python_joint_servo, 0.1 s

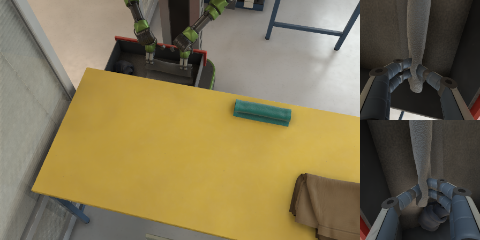R joints -35 -20 90 17 -96 33, 222 -98 731, 16 0 -99, 99 0 16, 5, tips 0 -2 145, 12 20 146, -12 20 146. L joints -35 -21 91 17 -96 32, 221 100 731, 16 0 -99, -99 0 -16, 2, tips 0 -1 143, 12 -20 146, -12 -19 146. Torso joints 738. Base. Camera 1394 412 2328, -45 -14 -88, -24 97 -3
right.servo_j([-0.613, -0.355, 1.579, 0.297, -1.669, 0.571])
right.gripper.move(0.005)
right.move_thumb(0.000, -0.002, 0.145)
right.move_index(0.012, 0.020, 0.146)
right.move_middle(-0.012, 0.020, 0.146)
left.servo_j([-0.603, -0.361, 1.583, 0.298, -1.669, 0.567])
left.gripper.move(0.002)
left.move_thumb(0.000, -0.001, 0.143)
left.move_index(0.012, -0.020, 0.146)
left.move_middle(-0.012, -0.019, 0.146)
torso.move(0.738)
base.move(0.000, 0.000, 0.000)

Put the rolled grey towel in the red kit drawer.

right.servo_j([-0.593, -0.339, 1.554, 0.316, -1.702, 0.550])
right.gripper.move(0.000)
right.move_thumb(0.000, 0.012, 0.136)
right.move_index(0.012, 0.010, 0.143)
right.move_middle(-0.012, 0.010, 0.142)
left.servo_j([-0.589, -0.343, 1.558, 0.315, -1.703, 0.565])
left.gripper.move(0.000)
left.move_thumb(0.000, -0.012, 0.137)
left.move_index(0.012, -0.009, 0.142)
left.move_middle(-0.012, -0.009, 0.143)
